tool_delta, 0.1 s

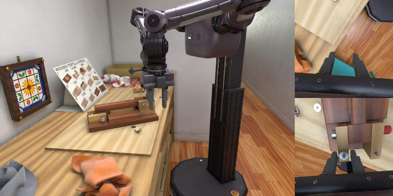R 1 335 991, 0 100 0, -31 0 95, 29. L 27 271 707, 0 100 0, 95 0 31, 40. Base. Camera 1279, -1 32 95, 100 4 0

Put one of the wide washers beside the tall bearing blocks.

R500500500500500500509 L500500500500500500500 B500500500
